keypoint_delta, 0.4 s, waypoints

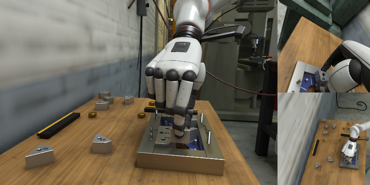R 96 162 436, -2 100 -2, -44 -3 -90, 13, tips 21 43 177, 22 92 178, 9 64 89, -14 61 79, -31 60 72. Base. Camera 243, 0 20 98, 100 -1 0

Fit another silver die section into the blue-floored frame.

R500509501494499488505500512t501515496i502484496m500500500r500500500l501499501
